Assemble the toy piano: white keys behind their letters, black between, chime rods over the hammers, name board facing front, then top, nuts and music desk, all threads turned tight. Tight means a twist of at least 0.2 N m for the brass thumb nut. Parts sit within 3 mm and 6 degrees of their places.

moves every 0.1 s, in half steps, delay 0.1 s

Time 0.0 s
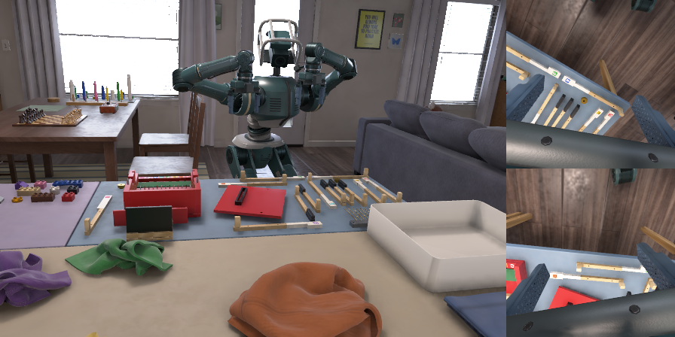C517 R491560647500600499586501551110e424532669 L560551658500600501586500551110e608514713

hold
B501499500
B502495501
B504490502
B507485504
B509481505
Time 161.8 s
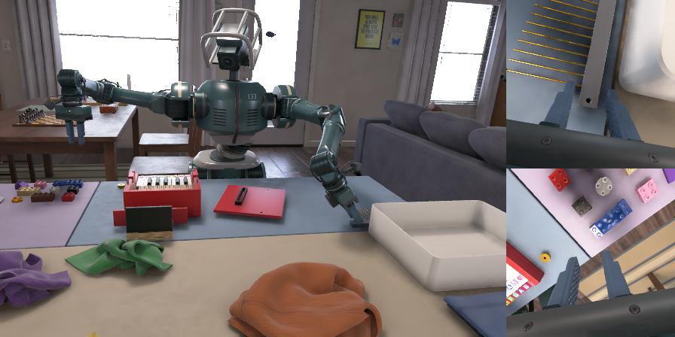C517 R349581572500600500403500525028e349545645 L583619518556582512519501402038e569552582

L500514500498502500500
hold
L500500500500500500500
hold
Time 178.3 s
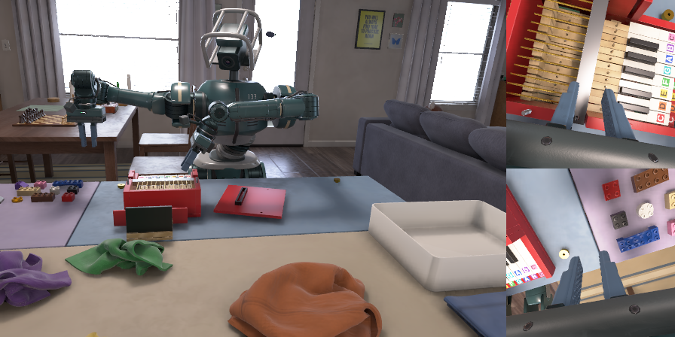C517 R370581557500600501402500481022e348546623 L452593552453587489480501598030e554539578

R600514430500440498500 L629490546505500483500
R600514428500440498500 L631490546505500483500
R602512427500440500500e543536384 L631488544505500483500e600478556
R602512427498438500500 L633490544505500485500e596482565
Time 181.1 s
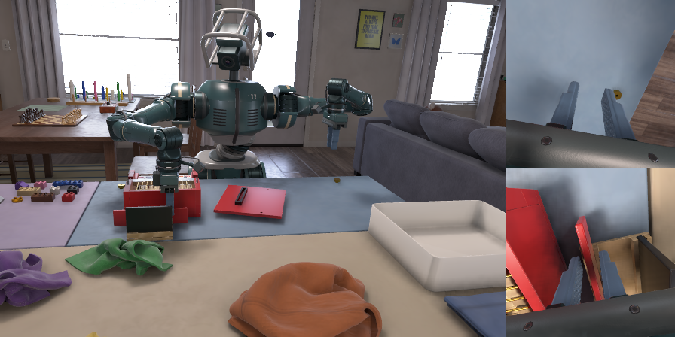C517 R445613504500600500520500402022e394563560 L574581593500600500480500598030e615547654

hold
hold
R500500500500500498478
hold
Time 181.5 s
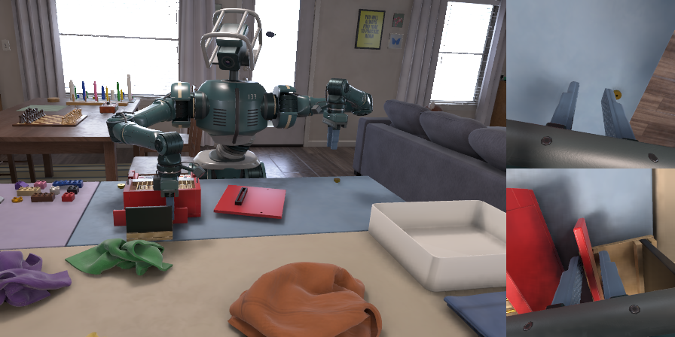C517 R445615504500600500520500402021e394563560 L574581593500600500480500598030e615547654

R500500500500500500500
hold
hold
hold
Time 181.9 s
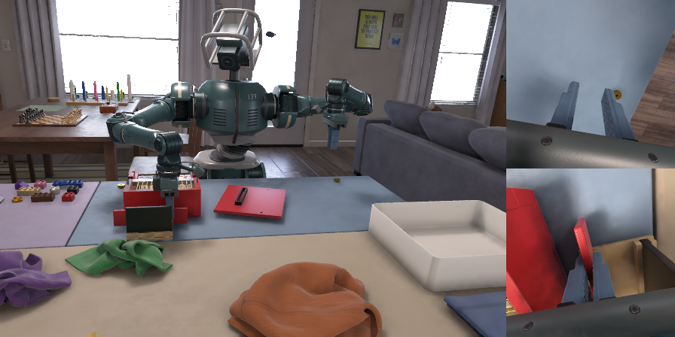C517 R445615504500600500520500402007e394563560 L574581593500600500480500598030e615547654

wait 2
R500472500
R500440500
R500406502
R500394510
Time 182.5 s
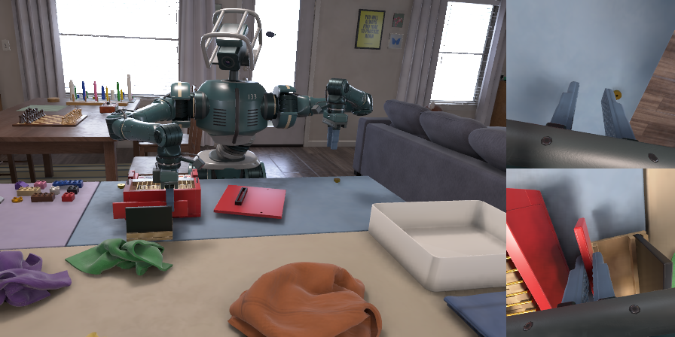C517 R445604504500600500520499402007e394559559 L574581593500600500480500598030e615547654

R498392531
R495404556e470454514
R494434583500500502500e452450526
R492466605e443456533
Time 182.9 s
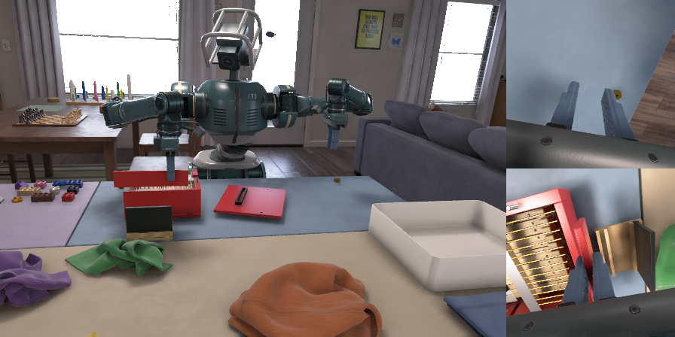C517 R444585514500600499520499402007e388549562 L574581593500600500480500598030e615546654

R492492618502500502500
R493504620502500502500
R491510622
R491512620503500504500
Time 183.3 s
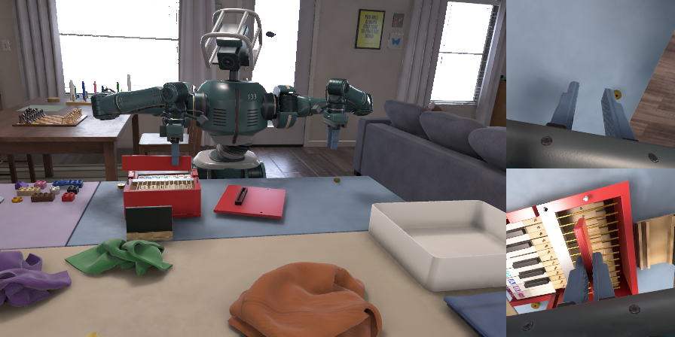C517 R442584539499600498520499402007e376547570 L574581593500600500480500598030e615547654

R492512618
R494516605502498502500
R496528574
R498538541e488506512
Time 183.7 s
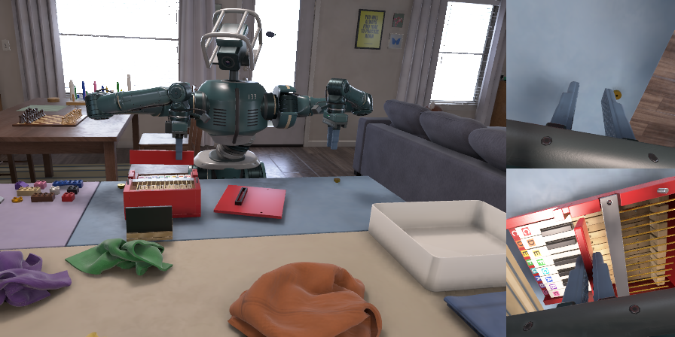C517 R441588559497600499521499402007e370548575 L574581593500600500480500598030e615547654

R501528516
R501510506500500500500
hold
hold
